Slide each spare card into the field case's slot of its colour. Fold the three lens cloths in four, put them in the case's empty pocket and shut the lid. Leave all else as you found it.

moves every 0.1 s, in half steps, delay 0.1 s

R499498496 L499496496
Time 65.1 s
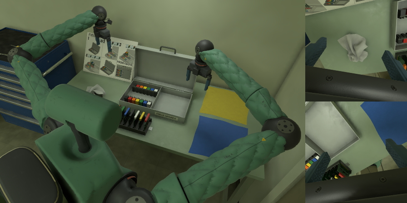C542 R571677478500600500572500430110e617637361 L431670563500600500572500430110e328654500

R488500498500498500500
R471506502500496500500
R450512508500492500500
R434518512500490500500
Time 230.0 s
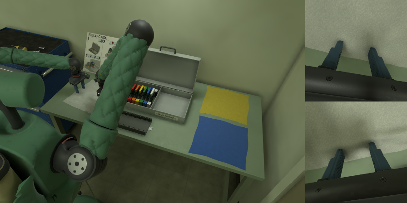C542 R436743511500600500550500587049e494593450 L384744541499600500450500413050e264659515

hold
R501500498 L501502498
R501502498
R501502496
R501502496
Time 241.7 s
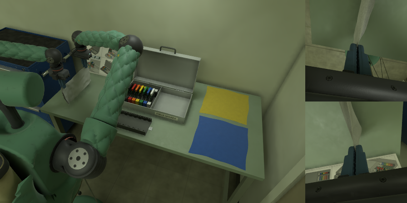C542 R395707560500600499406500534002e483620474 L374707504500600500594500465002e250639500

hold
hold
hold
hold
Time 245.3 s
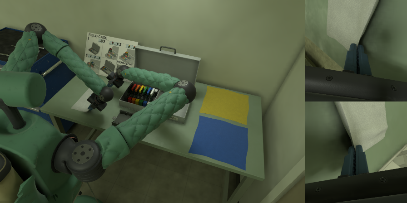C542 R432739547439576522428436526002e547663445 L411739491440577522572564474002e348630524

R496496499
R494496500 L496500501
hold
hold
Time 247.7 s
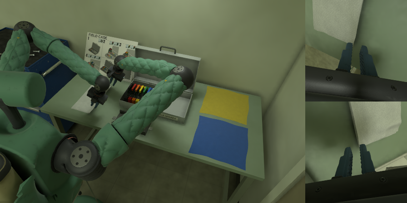C542 R441730544465593513413462532016e542643446 L420730487464593513587538468016e334629525

R499490497498500495500 L501490498498500495500
L501496498499500497500
L499498497
hold
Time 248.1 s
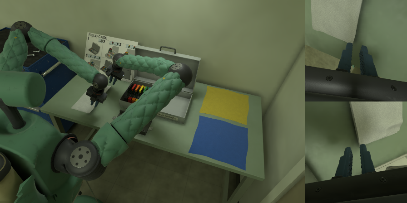C542 R441729544467594512412465532016e539640447 L420728487468594511588534468016e331629525

hold
hold
R499490496498506495534 L490492503499506496535
R500484494496512492500 L480486508499512491500
R498476493494518487500 L467480514498518487500
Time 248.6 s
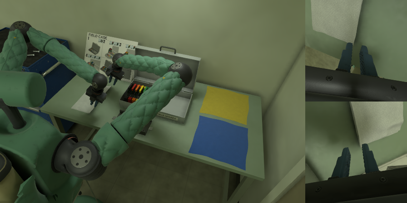C542 R441728543469595511412467535035e539639447 L419728488470595512588533465022e329629525

R500474489492520487500 L462476518497522486500
R500470487490524486500 L460472524495526483500
R500470487488526485500 L460470524493528483500
R499470485486528485500 L459470526492530482500e389524484
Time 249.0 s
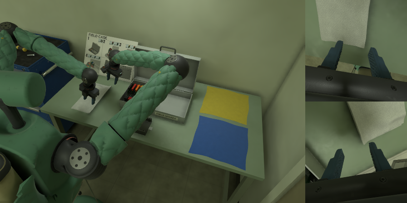C542 R441723542480597510416478550050e534630447 L412723492482597513584522450051e312630524

R499470485486528486500 L461470526491528484500
R498470482488528487500e462464512 L463470527491528484500
R500472481487530489500e462466510 L464474530492530487500
R497478478488530492500 L466478530493532489500
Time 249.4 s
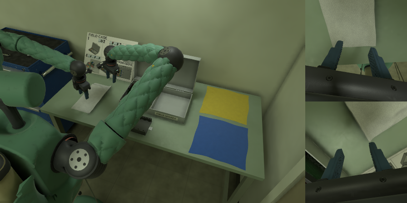C542 R441717539491600503427491567050e527620448 L404717498496600509573509433051e289634520

R500482477491532495500 L470482532495532492500
R499486474492534497500 L473484533496534494500
R497486473494534498500 L476488532496534494500
R496490471494534498500 L480490533497534497500
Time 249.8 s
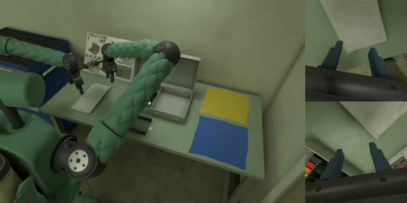C542 R440714534494600499444498583050e523613447 L397714505504600505556502417051e273641515

R494492470496534501500 L479492535499534497500e470520489
R491494471497534501500 L483494534501534498500
R489496471499534502500 L487496531501534498500
R489496473499534502500 L489498530501534498500
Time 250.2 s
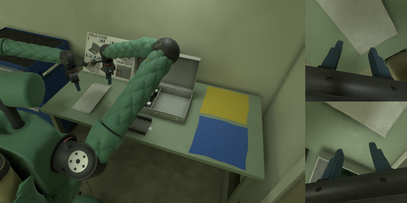C542 R438713529494600498466500594050e521609445 L393713513507600502535500406051e265644512

R487498472499534502500 L490498533501536498500
R484498475499534502500 L493498531501536498500
R481496476499534502500 L494496530501534498500e497512501
R480496474499536502500 L494498528501534498500e499510502
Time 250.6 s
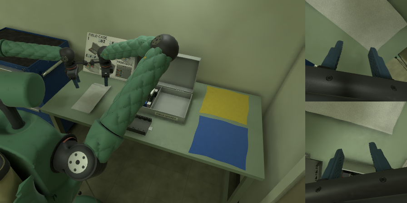C542 R435713524492600499490500599050e519604442 L391713520509600500510499400051e262648511

R479496475499534502500 L497496526503534499500
R478496477501534503500 L499498525500534500500
R478498479501532503500 L501496526500532500500
R479498482499530502500 L503496522501530498500
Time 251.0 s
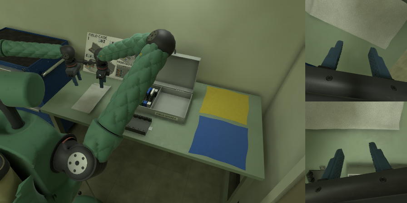C542 R431713520491600501515500599050e515598441 L390713526509600498485499401051e261650511

R480498484499526502500 L502496518501526498500
R483496488502522501500 L502498513501522498500
R486496491502516501500 L504498508500516500500
hold
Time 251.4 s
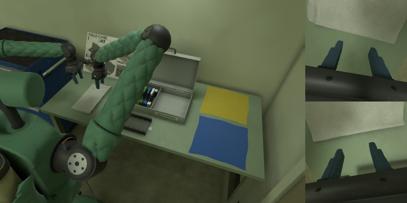C542 R426713517491600503532500595050e510593440 L391714530510599496468500405051e261652512

hold
R503498497
R501498496500502500500
hold
